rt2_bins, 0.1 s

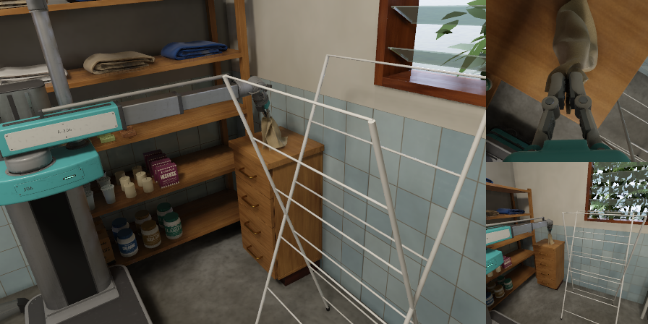R 25 1007 977, -28 42 -86, 84 55 0, 3. Camera 1464 84 1535, -80 43 -42, 50 86 -8

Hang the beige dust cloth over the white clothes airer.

0 128 128 135 125 126 128 233
